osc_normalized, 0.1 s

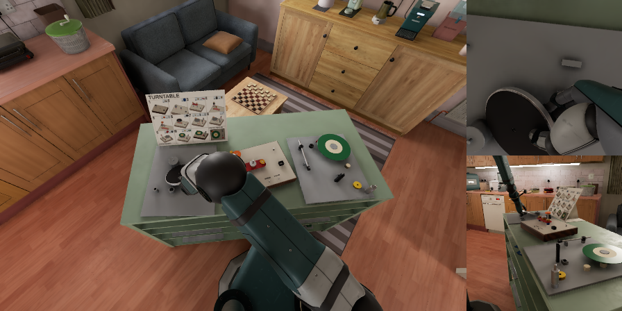R 197 625 70, 9 91 -41, 4 -41 -91, 11, tips 19 42 122, 24 70 126, 7 67 125. Base. Head 32 58. Camera -2 210 903, 45 28 -85, 53 -85 0

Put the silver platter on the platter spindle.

[0.001, 0.002, -0.002, 0.000, 0.000, 0.000, 0.82, 0.000, 0.000, 0.000, 0.000, 0.000, 0.000, 0.000, 0.000, 0.000, 0.000, 0.000, 0.000, 0.000, 0.000]
